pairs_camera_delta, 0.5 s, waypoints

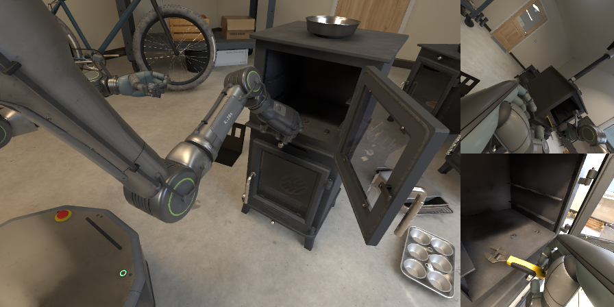R 159 -61 803, 5 51 86, 98 15 -15, 19, tips 20 30 128, 21 81 130, 7 52 88, -12 48 78, -25 47 71. L -228 -227 836, 81 37 -46, -59 46 -67, 19, tips 20 -30 128, 20 -82 130, 7 -51 88, -12 -48 78, -26 -47 71. Camera 921, 3 -81 -59

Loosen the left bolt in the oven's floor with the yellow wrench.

R: position x=+0 y=-1 z=+0 grip=-9 thumb thumb_x=+0 thumb_y=+5 thumb_z=+0 index index_x=+1 index_y=-9 index_z=+0 middle middle_x=+0 middle_y=+0 middle_z=+0 ring ring_x=+0 ring_y=+1 ring_z=-1 little little_x=+0 little_y=+0 little_z=+0 | L: position x=+0 y=+0 z=+0 grip=+1 thumb thumb_x=+0 thumb_y=+0 thumb_z=+0 index index_x=+0 index_y=+0 index_z=+0 middle middle_x=+0 middle_y=+0 middle_z=+0 ring ring_x=+0 ring_y=+0 ring_z=-1 little little_x=+0 little_y=+0 little_z=-1
